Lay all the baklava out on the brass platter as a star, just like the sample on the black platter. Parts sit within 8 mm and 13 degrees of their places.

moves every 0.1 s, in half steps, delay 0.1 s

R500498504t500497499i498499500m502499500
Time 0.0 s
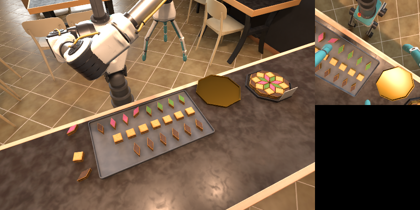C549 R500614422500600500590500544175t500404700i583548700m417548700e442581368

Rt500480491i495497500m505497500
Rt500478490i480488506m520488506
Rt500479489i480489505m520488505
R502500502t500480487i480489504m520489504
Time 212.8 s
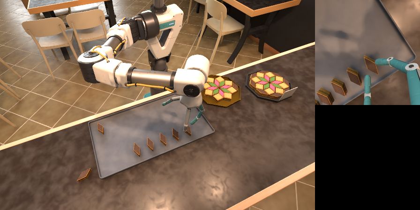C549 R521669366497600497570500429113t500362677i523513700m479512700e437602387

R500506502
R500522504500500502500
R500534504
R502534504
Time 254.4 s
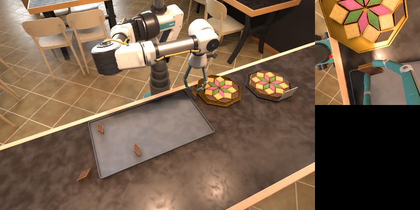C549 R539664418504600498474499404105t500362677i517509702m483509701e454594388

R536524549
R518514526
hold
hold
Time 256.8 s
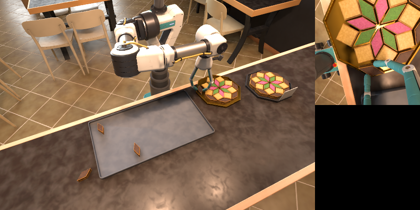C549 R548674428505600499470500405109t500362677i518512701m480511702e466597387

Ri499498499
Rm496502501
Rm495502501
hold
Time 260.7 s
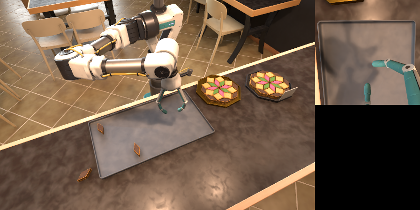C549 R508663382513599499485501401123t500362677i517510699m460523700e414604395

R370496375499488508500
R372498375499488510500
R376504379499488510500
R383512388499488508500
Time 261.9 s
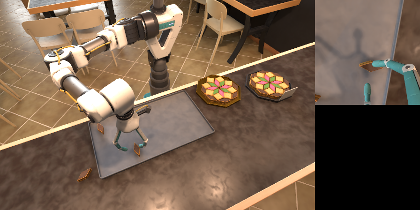C549 R468669344505600500498500400123t500362677i517510699m460523700e398610403

Ri503502500m504497500
Rm504498500
Rm504498500
Ri502501500m504498500
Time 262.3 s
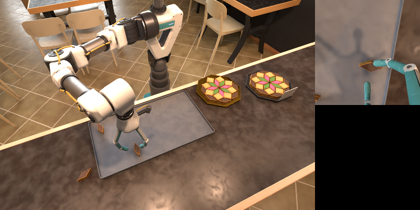C549 R468669344505600500498500400122t500362677i520511699m463521700e398610403

hold
Rm503498500
Rm503498500
Rm503498500
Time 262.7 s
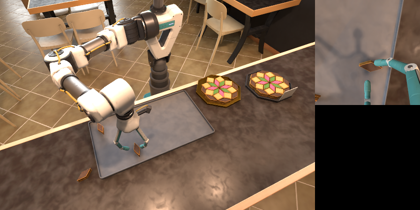C549 R468669344505600500498500400121t500362677i521512699m467519700e398610403

Rm503498500
Rm503498500
Rm503498500
Rm503498500
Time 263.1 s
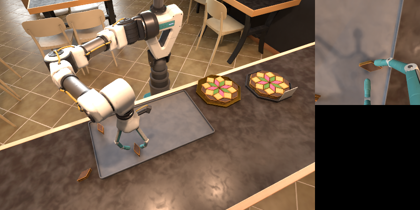C549 R468669344505600500498500400118t500362677i521512699m471517700e398610403

Rm503498500
Rm503498500
Rm503498500
R502506504m503498500
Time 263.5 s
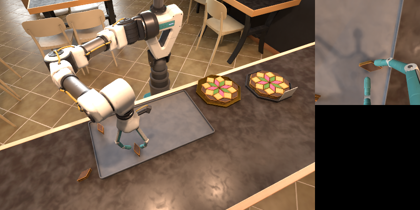C549 R468669344505600500498500400115t500362677i521512699m475514700e398610403

R504520504500498500500m503498500
R504532504m503499500
R504532502
R502524504
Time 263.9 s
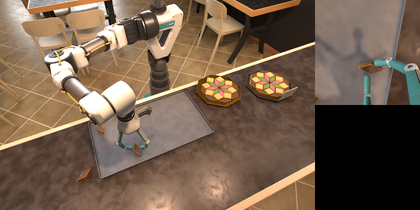C549 R468672344505600500499500400112t500362677i521512699m479512700e398610403

R502512504
R502504504500500500500
hold
hold
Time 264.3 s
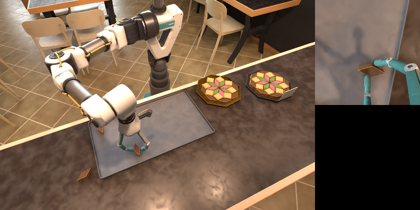C549 R468675344505600500499500400112t500362677i521512699m479512700e398612403

hold
Ri498499501m502499501
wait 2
Ri498499501m502499501
hold
Rm502499501
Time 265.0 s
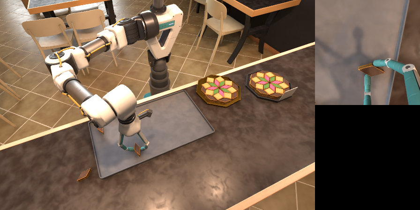C549 R468675344505600500499500400108t500362677i519511701m481511701e398612403

Ri497498500m503498500
Rm504497499
Ri497498500m504497499
Ri496499499
Rm504500499
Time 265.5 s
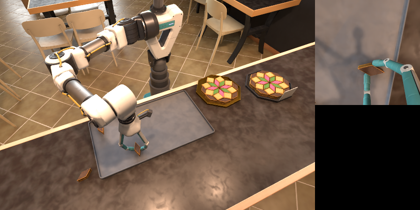C549 R468675344505600500499500400105t500362677i518509702m483509702e398612403

hold
hold
R502472502
R504448504
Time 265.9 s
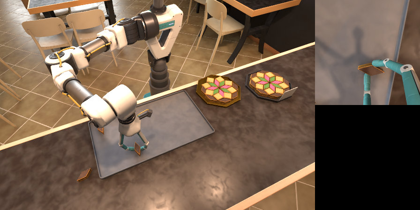C549 R468675344505600500499500400105t500362677i517509701m483509702e398612403

R516432519500504500500
R531434539500510500500
R555448567500518500500
R575460591500526500500e510484495
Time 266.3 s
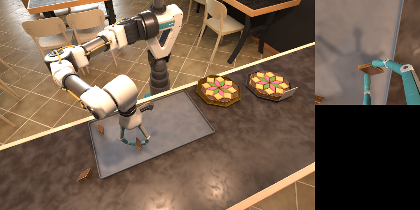C549 R471666347505600500497500400105t500362677i517509701m483509701e399609403

R593476612500532502500e519482490
R606486627500536502500e527482484
R613494636500538500500e540484477
R615496640502538500500e551484472
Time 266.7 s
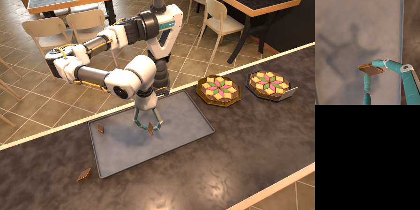C549 R485662364504600498480499402105t500362677i517509701m483509701e402606401

R616498642502540498500e561480469
R617498640502540500500
R616498642502540498500
R615498640502540500500
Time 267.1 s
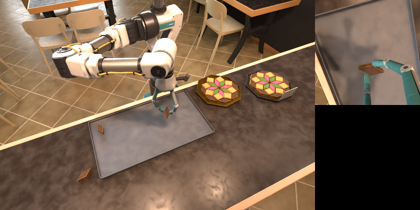C549 R504662385504600498459499409105t500362677i517509701m483509701e412602396

R615498640500540498500e617468468
R615498640500540498500e633462473
R616498642500540498500e642454482
R616498642500540500500
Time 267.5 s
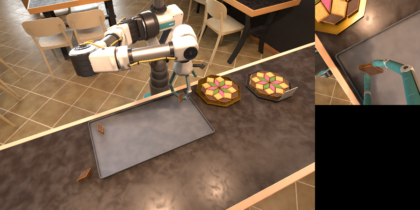C549 R522662406504600496441499420105t500362677i517509701m483509701e431597390

R617498640502540500500
R615500640502538498500
R607508632502536498500
R598516623500534498500e644472530
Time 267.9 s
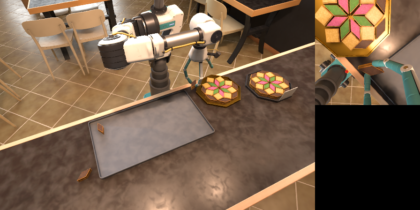C549 R541662428503600496425499434105t500362677i517509701m483509701e458589389

R580526601500528498500
R562530578500522498500
R538524549
R520514524
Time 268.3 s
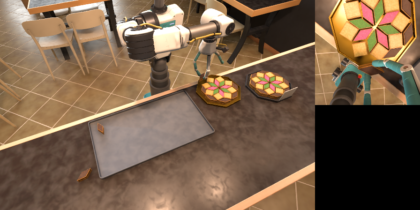C549 R554666443502600496416499446105t500362677i517509701m483509701e480585394

hold
hold
hold
R500514502500506500500
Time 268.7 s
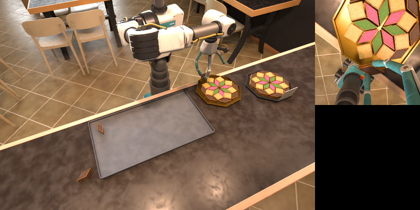C549 R555668445503600496415500447105t500362677i517509701m483509701e483586395

R502528500500510500500
R502536500500510500500
R502532500
R500524504
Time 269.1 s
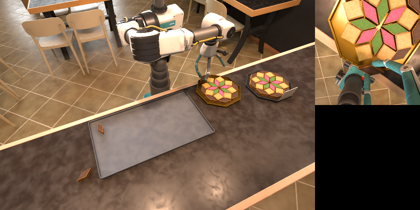C549 R555672445503600496413500451105t500362677i517509701m483509701e484588394

R499516506
R499508506
hold
hold
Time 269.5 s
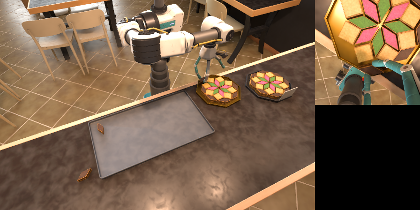C549 R555674445503600496412500452104t500362677i517509701m484509701e484589394

Ri501502500m498501500
hold
Ri500503500
Ri501502500m498501500
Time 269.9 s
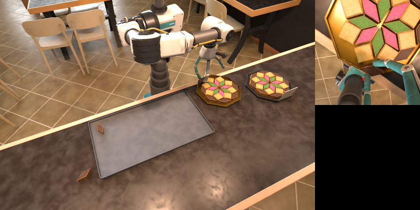C549 R555675445503600496412500452106t500362677i518511701m483510701e484589394

Rm498502500
Ri502500500m498502500
Ri502500499m497502500
Rm497502501
Rm496502501
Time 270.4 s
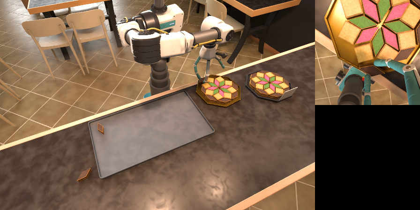C549 R555675445503600496412500452111t500362677i520512701m480512701e484589394

Ri499499499m498501500
Rm498501499
hold
hold
Rm498501499
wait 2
Rm498501500
Rm497501500
Rm497501500
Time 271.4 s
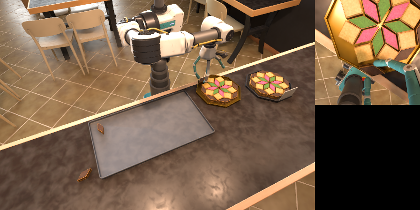C549 R555675445503600496412500452114t500362677i520511700m474515700e484589394

Rm498502500
Rm498502500
Rm498502500
Rm497501500
Rm497501500
Rm497501500
hold
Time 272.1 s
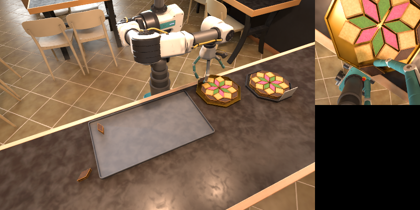C549 R555675445503600496412500452119t500362677i520511700m468518700e484589394

hold
R500496504490500495500
R497492508483500491500
R497488510473500486500
R499486510471500486500
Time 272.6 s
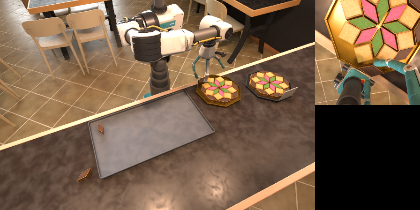C549 R555674445505599491412500452119t500362677i520511700m467519700e485588395

R510490503477500488500
R521494492
R523498486
R520498482
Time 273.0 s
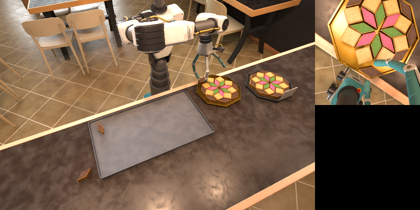C549 R557673444511597479412500452119t500362677i520511700m467519700e488582398

R515498483
R511498485
R509498489
R506498495
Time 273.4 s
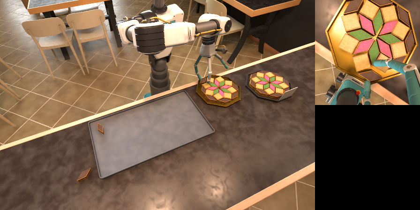C549 R559673441511597479412500452119t500362677i519511700m467519700e488582398

R504498498
hold
hold
hold
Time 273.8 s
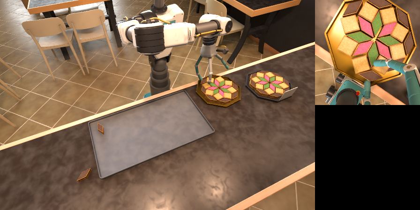C549 R560673440512597479412500452119t500362677i519511700m467519700e487583398

R499488506
R497476506
R498468496
R500468476
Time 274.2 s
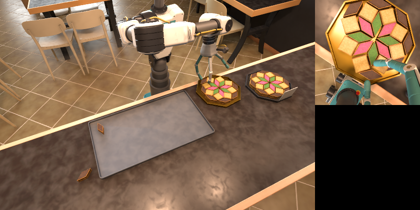C549 R560671440512597479412500452119t500362677i519511700m467519700e487582398

R505476440e457502484
R508486408e446512477
R507496390e438518473
R505502392
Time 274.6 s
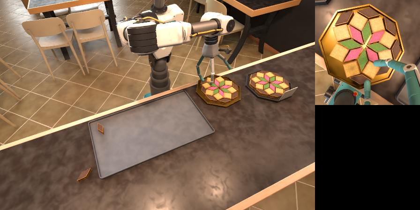C549 R560667431511597479412500452119t500362677i519511700m467519700e482581396

R504508424
R504514458
R503514486
R502512498
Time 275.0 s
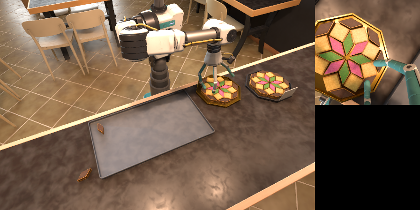C549 R561669419511597480413500452119t500362677i519511700m467519700e475585393

hold
hold
R498504504
R496502506
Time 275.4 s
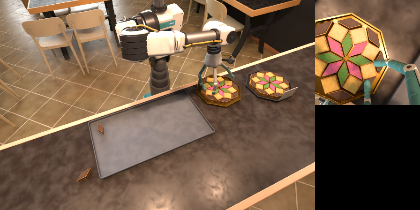C549 R561670418511597479412500452119t500362677i519511700m468518699e475585393

R494502505
R493500507
R494500505
R494498505m498501500
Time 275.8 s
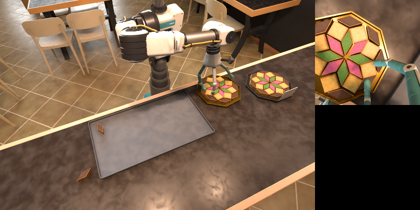C549 R560670419511597479412500452117t500362677i519511700m470517699e475585393

hold
hold
R500498504
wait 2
R504498502
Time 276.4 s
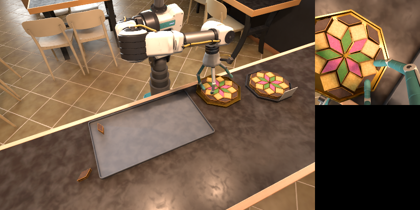C549 R559670419511597479412500452118t500362677i519511700m469518699e474585392

R506496501
R508496501
R508498501
R506502503
R504506502m499501500
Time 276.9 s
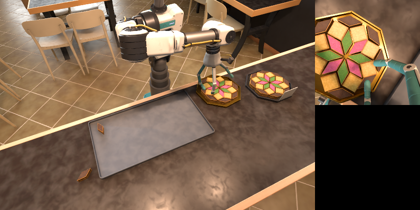C549 R560670419511597479412500452119t500362677i519511700m468518699e475585393

hold
hold
R500504502m499500501
R498502504
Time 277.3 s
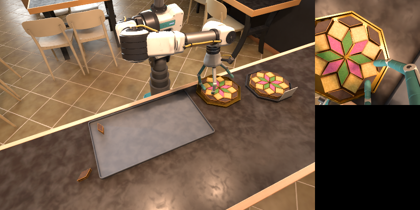C549 R560671419511597479412500452118t500362677i519511700m469519699e475586393

R494502505
R494502505
R494502505m498501500
R494502505
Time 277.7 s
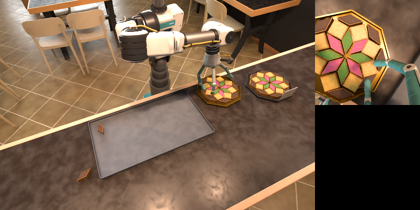C549 R559671419511597479412500452116t500362677i519511700m471517699e475586392

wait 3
Rm498501501
hold
hold
R500494502
R502490502
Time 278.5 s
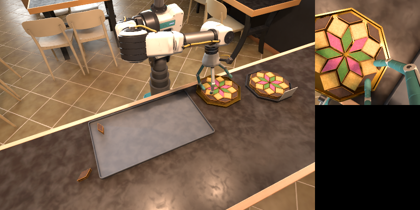C549 R559671420511597479412500452116t500362677i519511700m472517698e474586392

R510488497
R519488492
R525494490
R523500490
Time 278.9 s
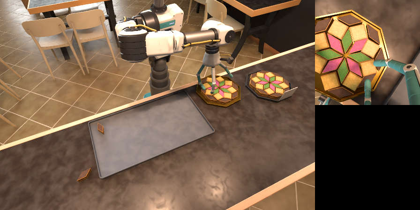C549 R559670419511597479412500452117t500362677i519511700m470518699e474585393

R517506493
R510508499
R504508502
hold
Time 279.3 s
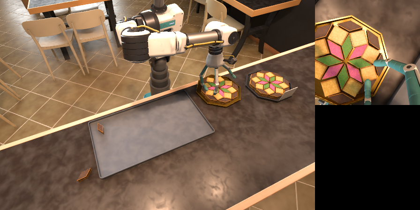C549 R562670417511597479412500452117t500362677i519511700m471518699e476586393

R500504504
R496504504
R494502505
R492502505
